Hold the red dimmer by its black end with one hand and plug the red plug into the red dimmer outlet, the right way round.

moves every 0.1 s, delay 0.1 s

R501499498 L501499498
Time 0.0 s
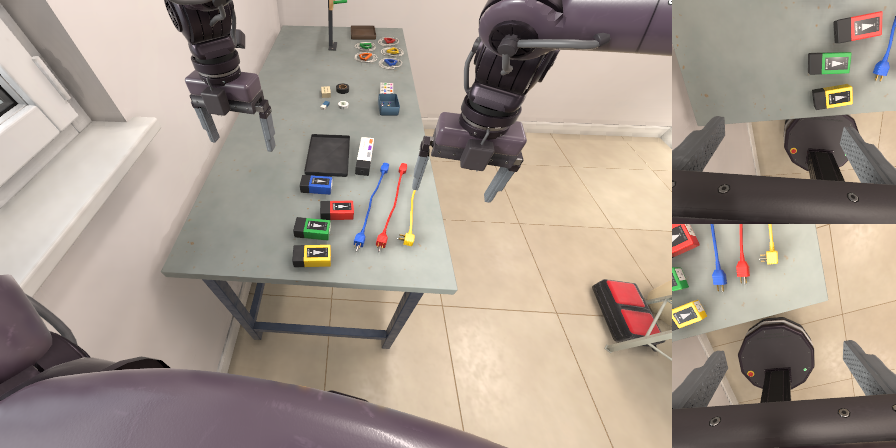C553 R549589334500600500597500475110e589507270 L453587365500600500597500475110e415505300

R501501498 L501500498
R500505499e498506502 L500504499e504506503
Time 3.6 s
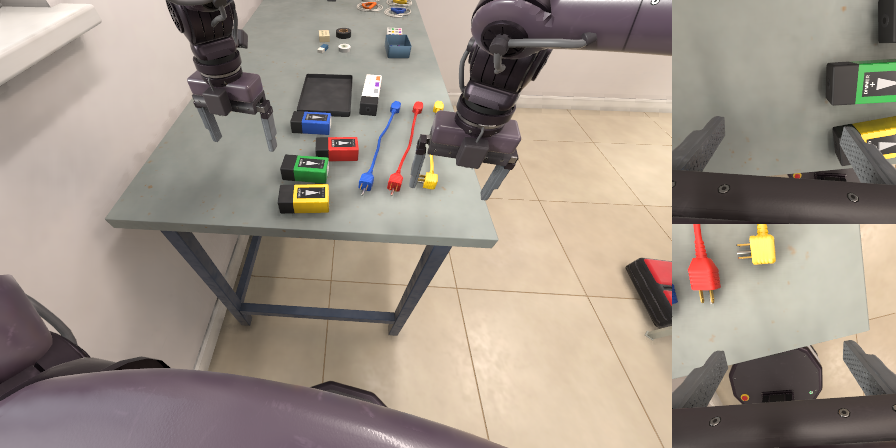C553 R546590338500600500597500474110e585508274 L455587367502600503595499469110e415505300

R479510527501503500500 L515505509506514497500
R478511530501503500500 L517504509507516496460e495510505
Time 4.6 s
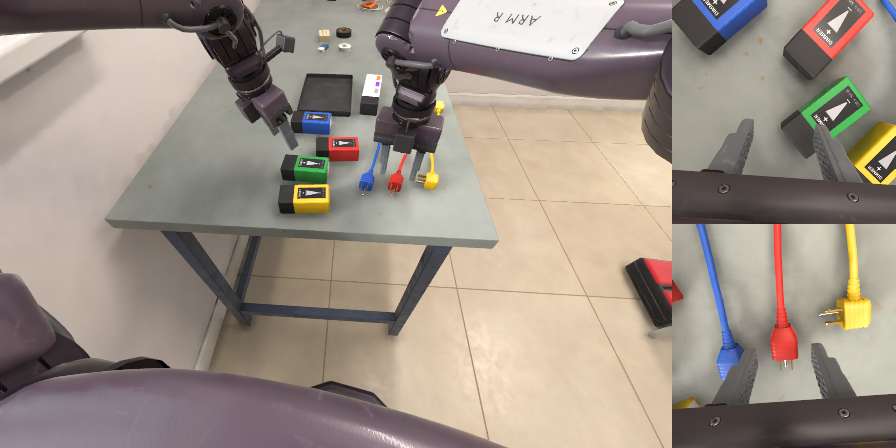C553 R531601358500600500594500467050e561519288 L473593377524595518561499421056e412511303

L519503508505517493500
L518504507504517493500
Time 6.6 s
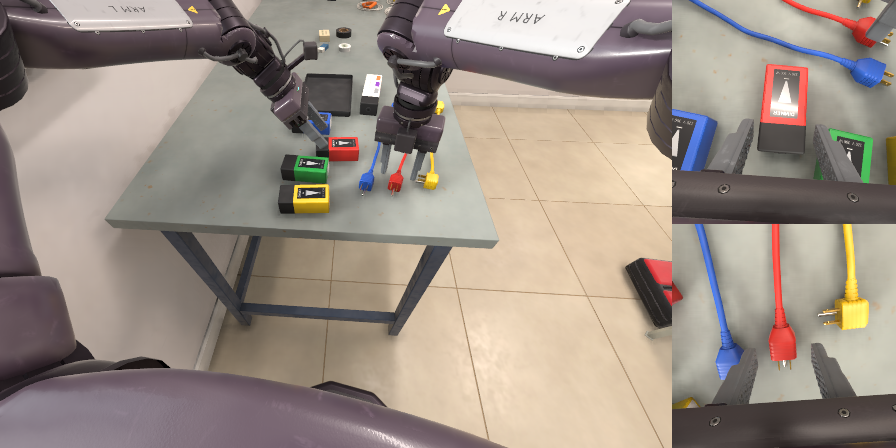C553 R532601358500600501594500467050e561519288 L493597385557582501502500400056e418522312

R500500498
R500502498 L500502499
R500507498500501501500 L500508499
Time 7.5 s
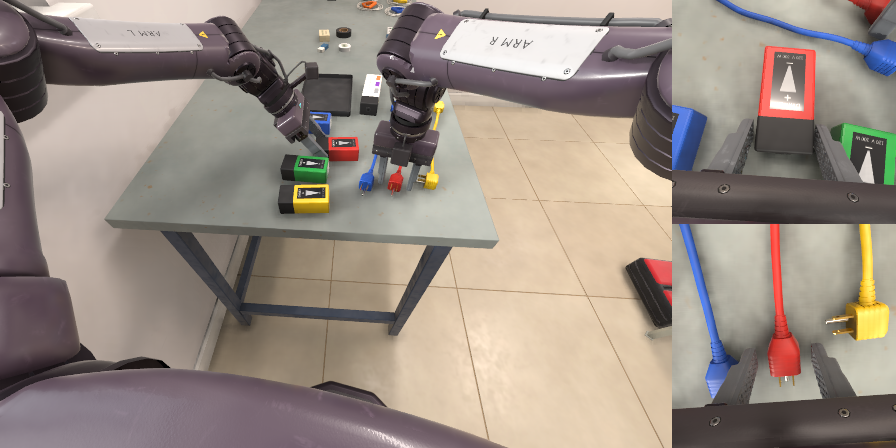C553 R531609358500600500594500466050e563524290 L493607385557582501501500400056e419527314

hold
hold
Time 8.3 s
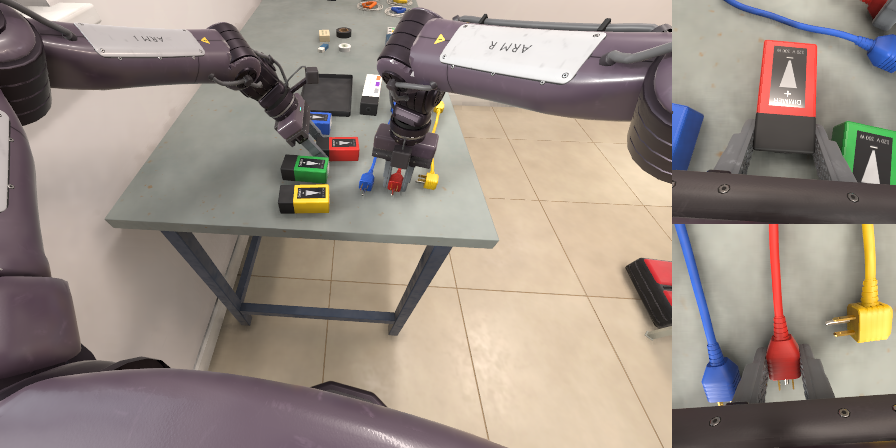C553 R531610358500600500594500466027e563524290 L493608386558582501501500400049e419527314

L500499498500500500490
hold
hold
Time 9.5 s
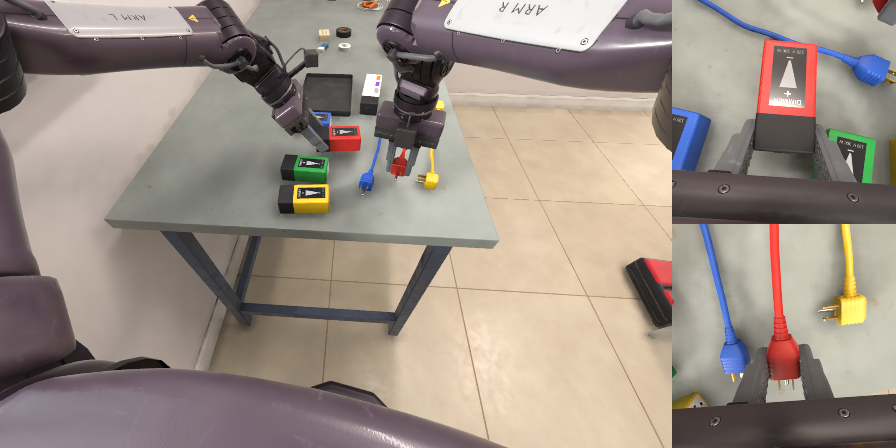C553 R531596358500600500594500466027e560516287 L493598383557582503505500400049e416522311

R500461499500502500500e476485492 L509482468500486500500
R501468500500505500500e477491494 L509484463500484500500
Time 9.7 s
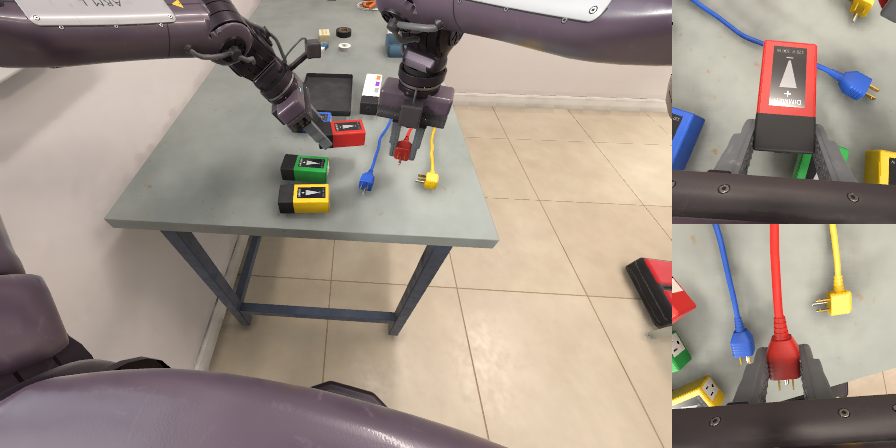C553 R531586358500600500594500466027e556512285 L495593378557582508514500401049e412520308

R501479501500509500500e481497497 L509484460500483500500
R502488502500512500500e485502500 L509485460500483500500
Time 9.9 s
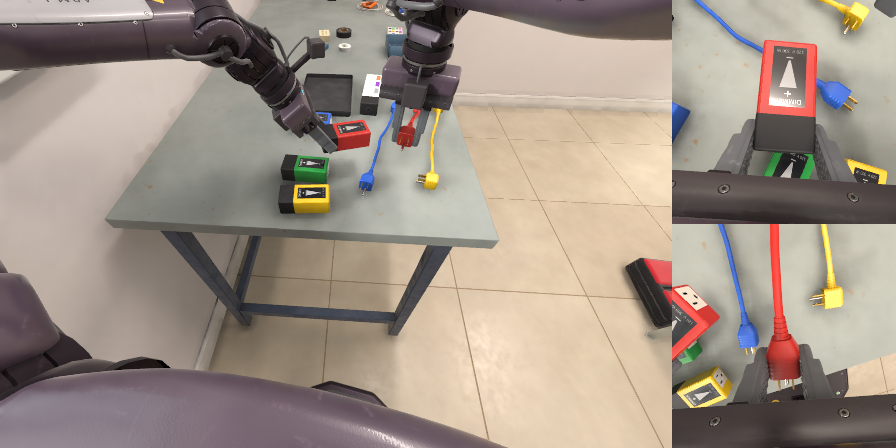C553 R531579358500600500593500463027e552510283 L497590371555582516527500404049e406518304

R502496503500513500500e488506503 L510485459500483500500
R502499503501514500500e491507504 L512485459499482500500
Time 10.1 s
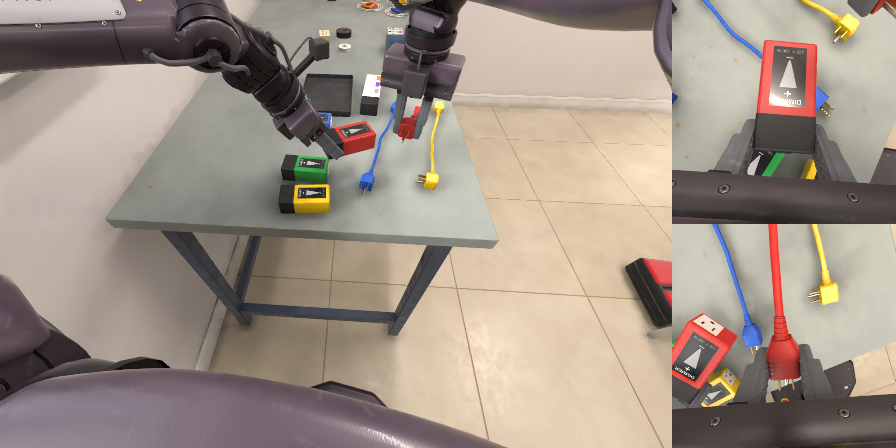C553 R531576359500600499589500455027e549509283 L498587362552582523539501408049e402518300

R502500502501512500500 L516485462499482500500
R502500501500509500500e493505502 L520485464500483500500
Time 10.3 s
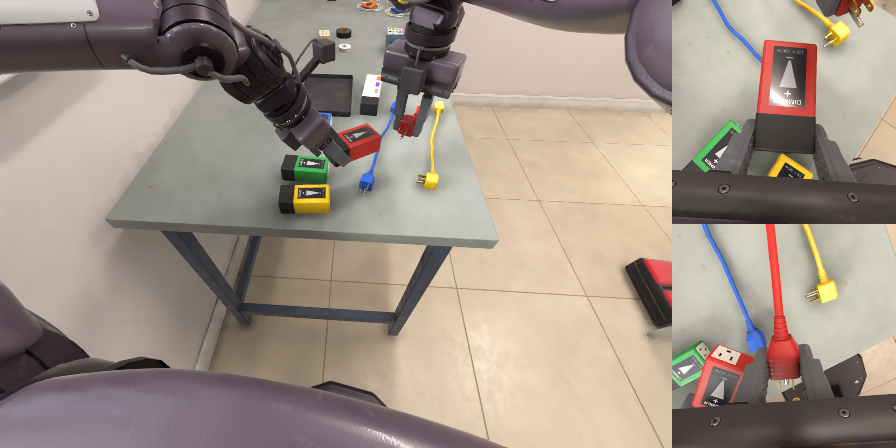C553 R531576360500600500584500446027e547510283 L501584353549582530552500415049e401516297

R501500500500505500500 L524486469500483500500
L525487474500484500500
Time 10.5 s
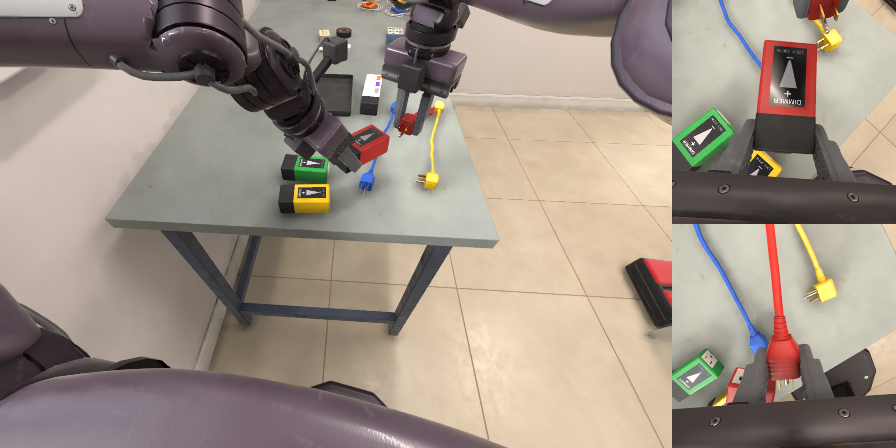C553 R532576361499600499580500440027e546511284 L505580346544582536563501422049e404511297

L523489480500486500500e533485509
L519491486500489499500e527495512
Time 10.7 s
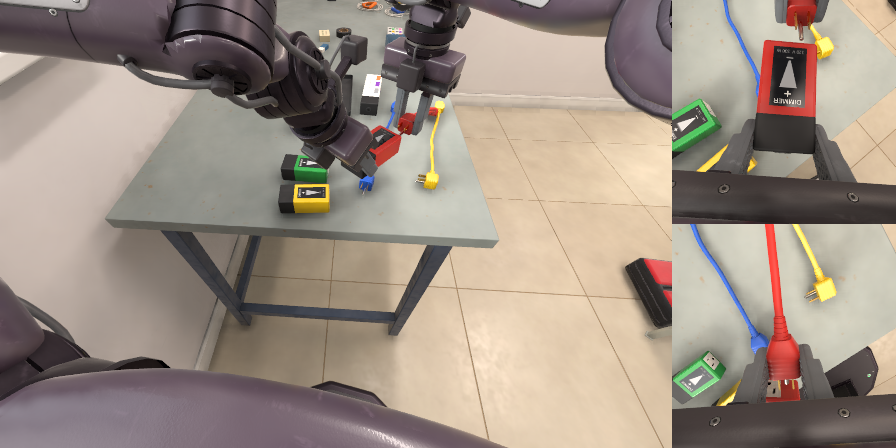C553 R531576361500600500579500439027e546511284 L511577339538582543574501433049e415504298

L511495493500494499500e516499508
L503497497e506501503
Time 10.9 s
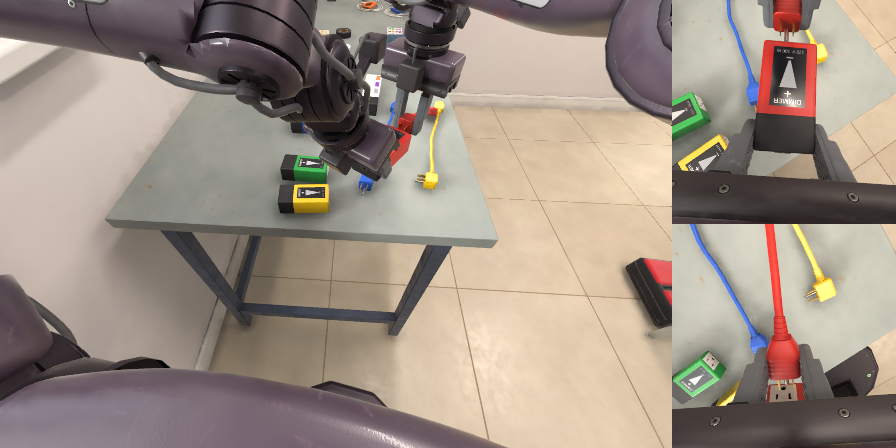C553 R531576361499600500579500439027e546511284 L514576337536582545578500437049e417504300

hold
hold
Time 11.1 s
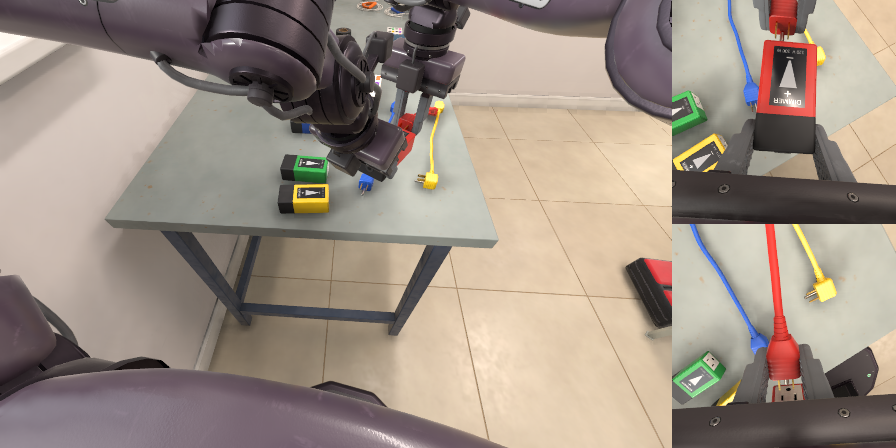C553 R531576361500600500579500439027e546511284 L515575336535582546579500439049e418504300

hold
hold
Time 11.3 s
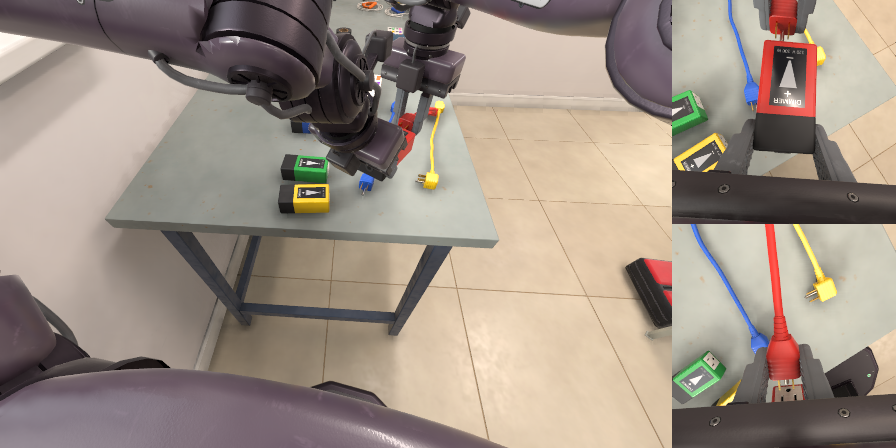C553 R531576361500600500579500439027e546511284 L515575336535582545579500439049e418504300

R502499498
hold
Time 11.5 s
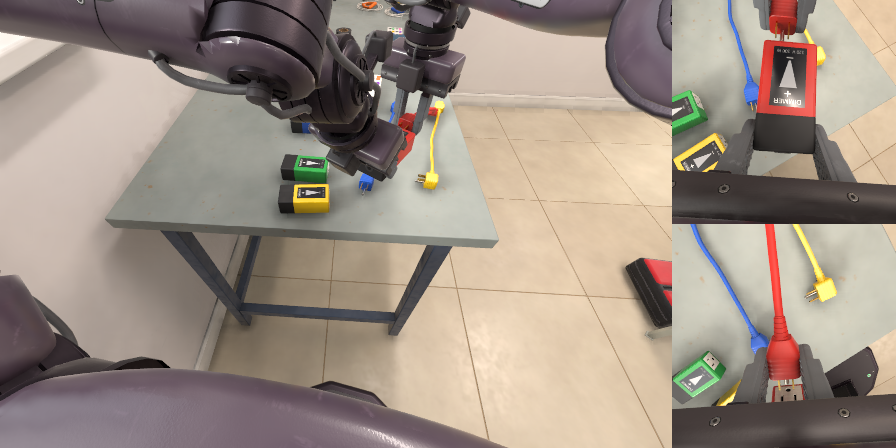C553 R531576361500600500579500439027e546511284 L515575336535582545579500438049e418504300

hold
R501500498
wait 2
R499500495500501500500
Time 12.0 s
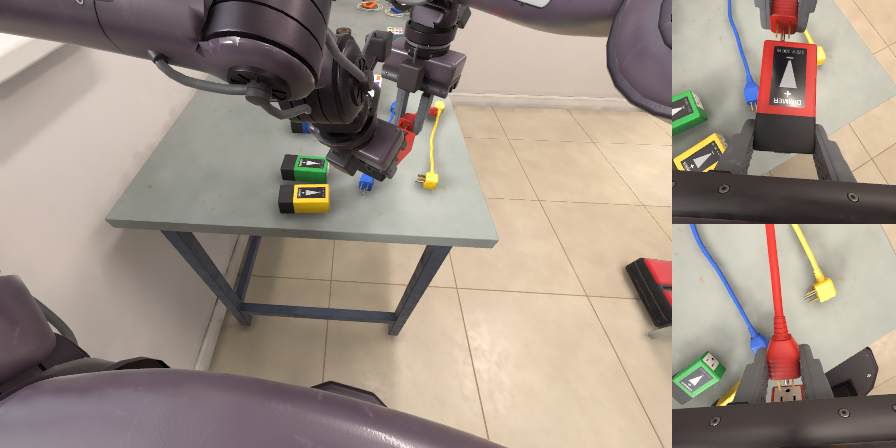C553 R532576361500600500579500439027e546511284 L515575336535582545579500438049e418504300

R498500493
R498499493
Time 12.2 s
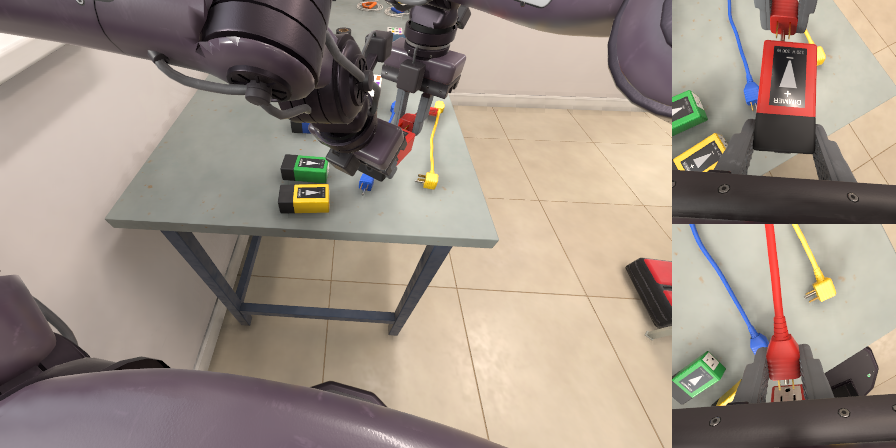C553 R531576361500600499579500438027e547510283 L515575336535582545579500438049e418504300

R497499493 L501499499
R496500492 L501499500
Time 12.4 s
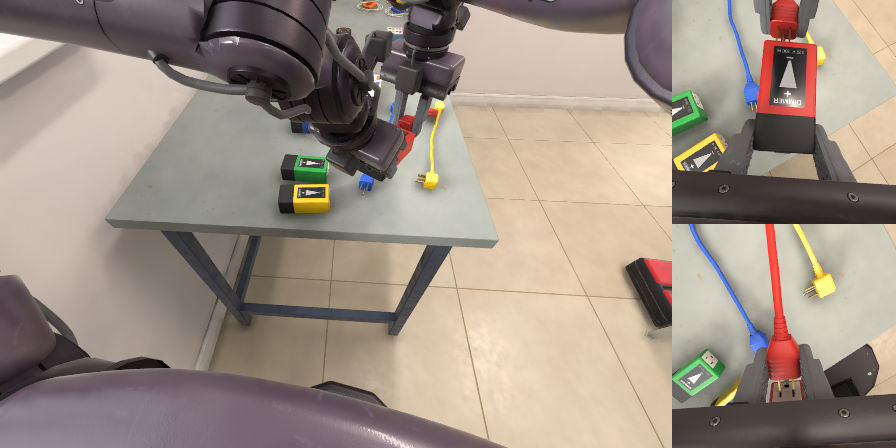C553 R530576360500600500579500438027e548509283 L515575336535582545579500438049e418504300

R496500492 L501500500
R498499494
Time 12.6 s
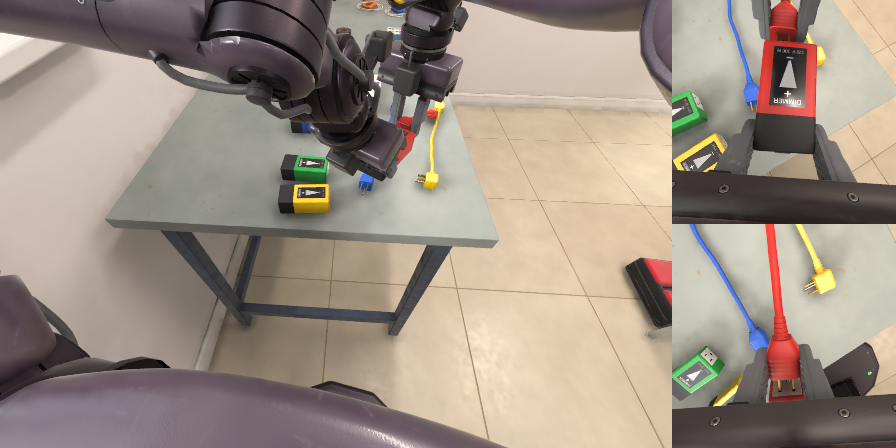C553 R530576359500600500579500438027e548509283 L515575337535582545579500438049e418504300

L502499500
hold
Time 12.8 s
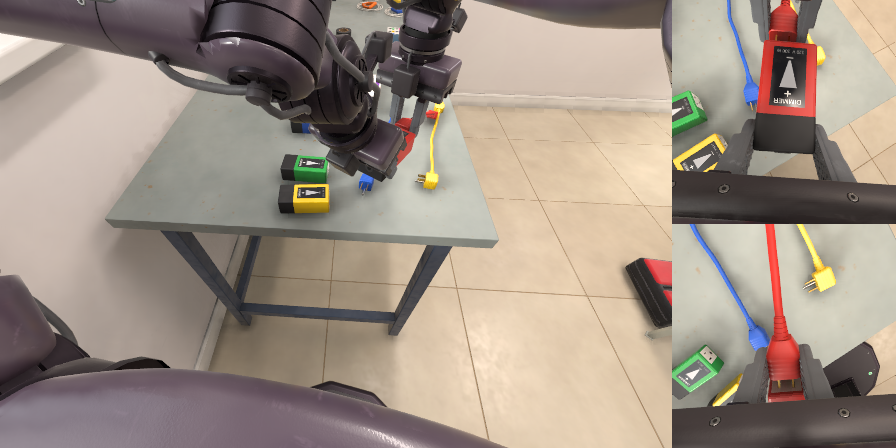C553 R529576358500600500578500438027e549509283 L515576336535582545579500438049e418504300

hold
R497499493499500501500 L502500502501500500500
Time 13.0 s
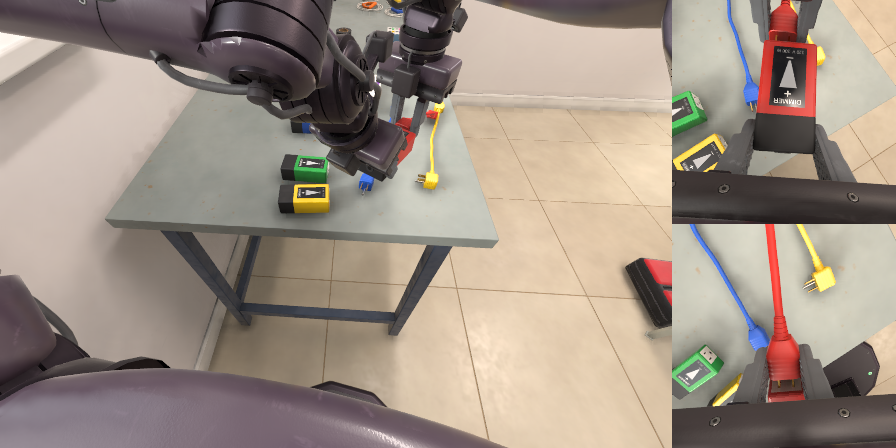C553 R529576358500600500578500438027e549509283 L515575336535582545579500438049e418504300

R494499490 L503500503
R492499488498500501500 L504501505502500499500
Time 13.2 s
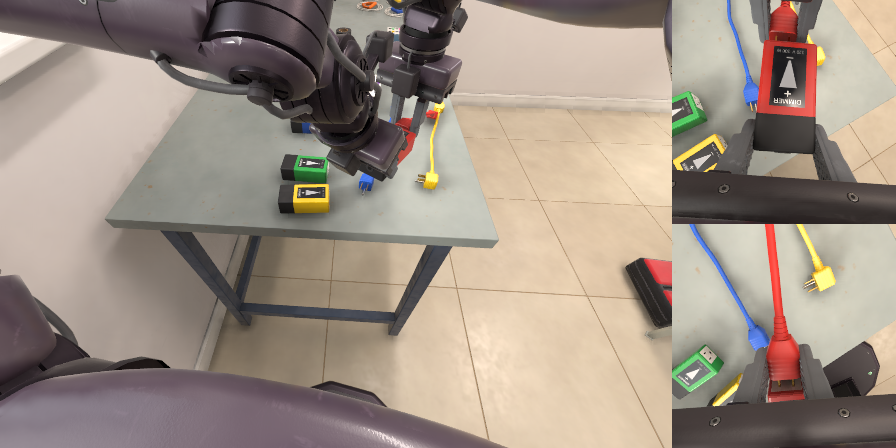C553 R529576358500600500578500438027e550508282 L515576337535582545579500438049e418504300

R491499487 L506501506
R490499486497499503500 L506501507501500499500
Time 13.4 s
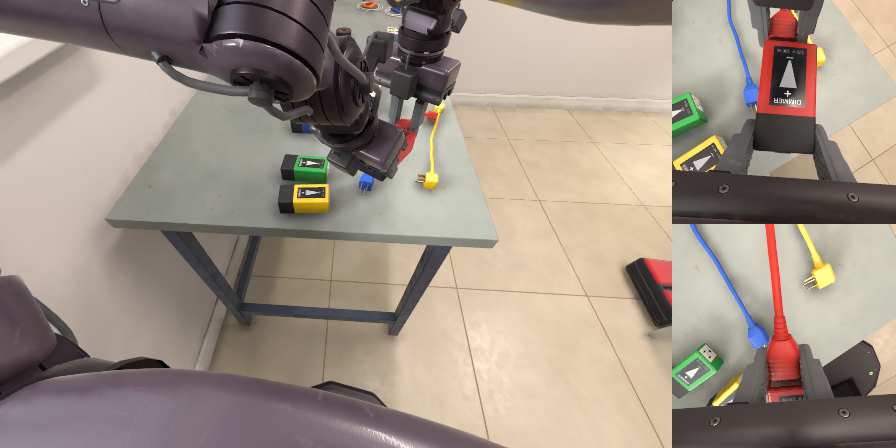C553 R529576357500600501578500438027e550508282 L515576337536581546578501438049e418504300

R490499486496499503500 L507501508
R492499487 L507501507501500499500
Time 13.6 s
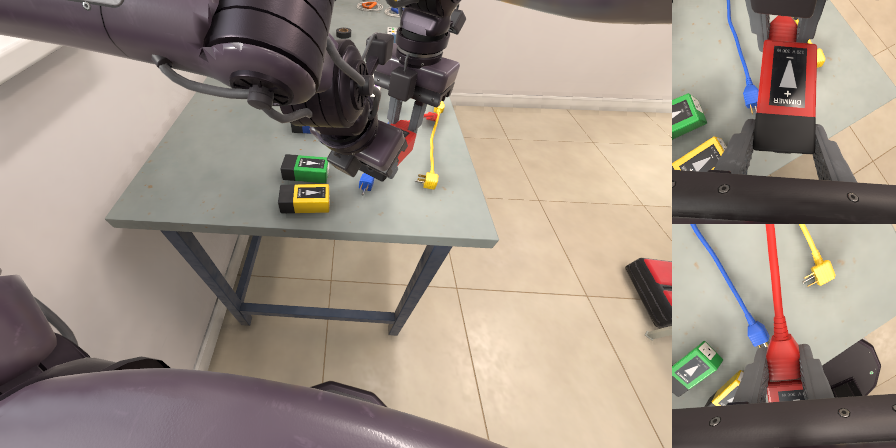C553 R528576356500600501578500438027e552507282 L516576337536581546578501438049e418504300

R491499487
hold
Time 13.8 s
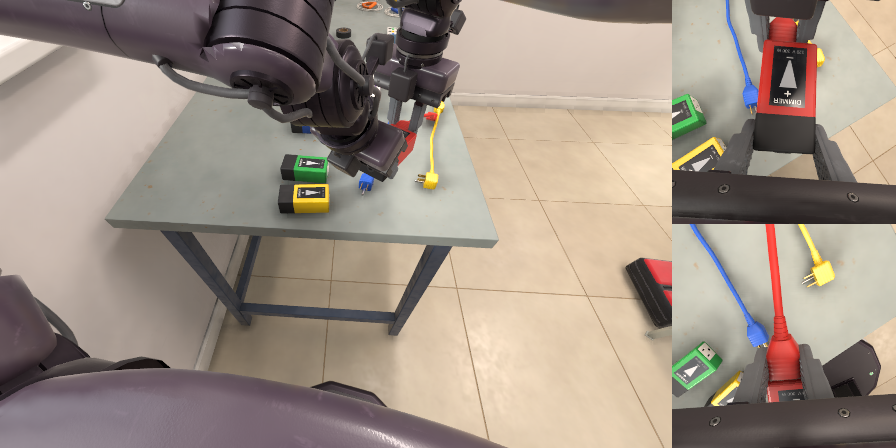C553 R528576356501600501578500438027e552507282 L516576337536581546578501438049e418504300

hold
R493499491497499502500 L503499504500499500500
R495499494 L501498501499499500500
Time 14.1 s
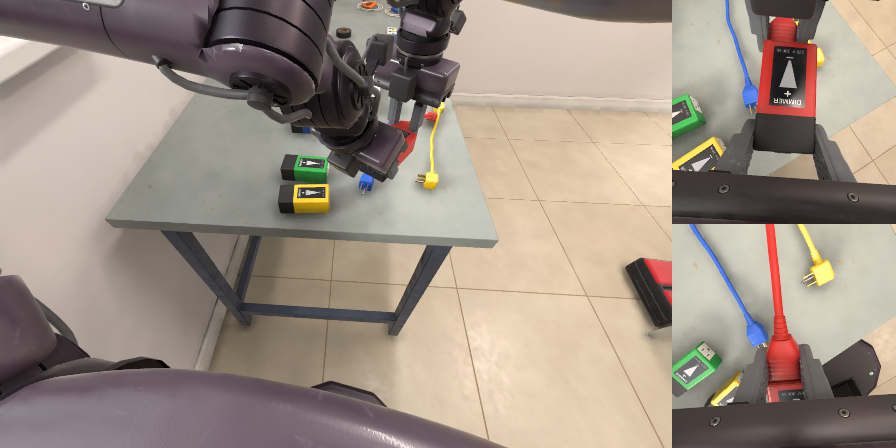C553 R528576356500600501578500438027e552507282 L515576337536581546578501438049e418504300

R499499497499500501500 L499497498499499501500
R501499499501500500500 L498497496
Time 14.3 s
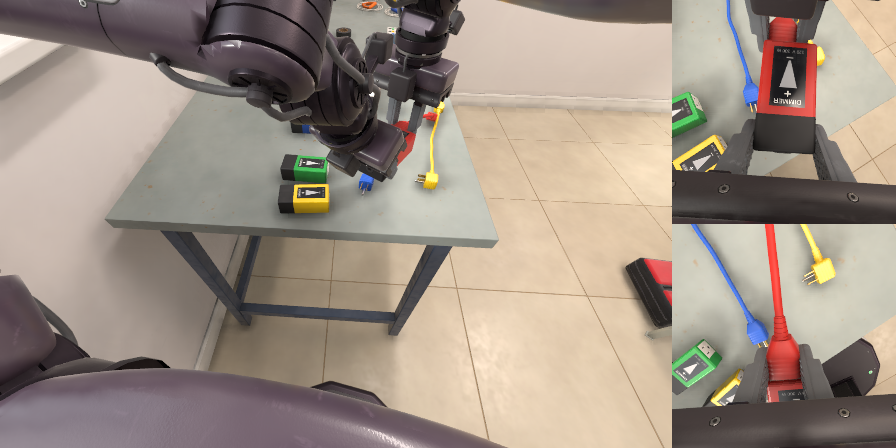C553 R527576356500600500579500438027e551508282 L515576337535582545579500438049e418503300

L499497496500499500500
hold
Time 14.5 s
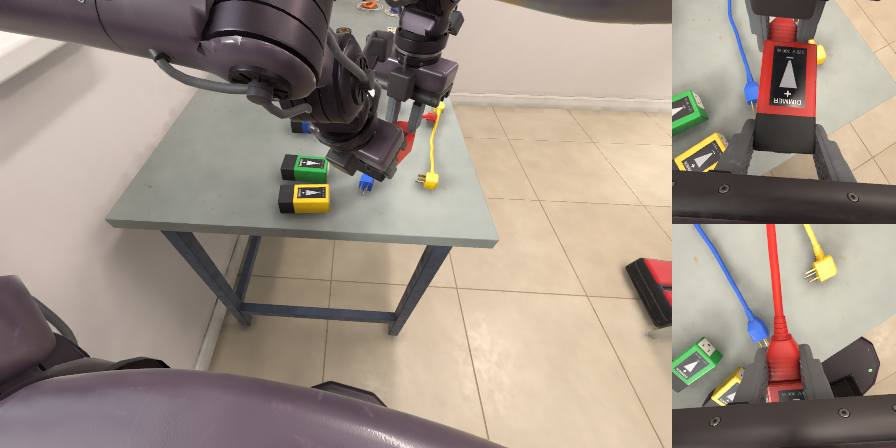C553 R527576355499600500579500438027e551508282 L515575336535582545579501438049e418503300

R503500501
hold
